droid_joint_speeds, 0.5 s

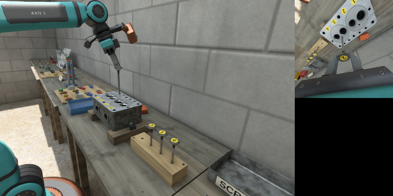R joints 4 -22 105 -11 78 28, 490 -74 1110, 31 -21 -93, 53 85 -1, 37. Camera 114 -705 1233, 62 70 -35, 76 -66 3

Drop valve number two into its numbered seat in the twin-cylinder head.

[-0.23, -0.01, 0.14, -0.04, -0.11, 0.12, 1.00]
